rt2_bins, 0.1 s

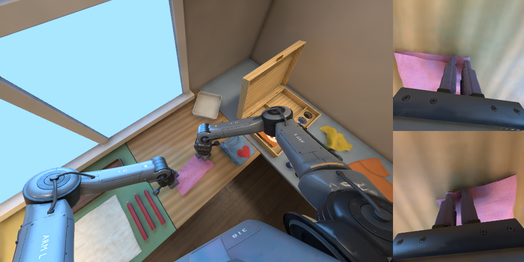R 369 -137 15, 0 0 -100, -97 -23 0, 14. L 311 82 18, 0 0 -100, 97 23 0, 13. Base. Head -25 67. Camera 213 -25 845, 36 -17 -92, -42 -91 0

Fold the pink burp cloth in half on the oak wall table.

0 129 129 128 128 128 128 216 128 128 128 128 128 128 219 128 128 128 128 128
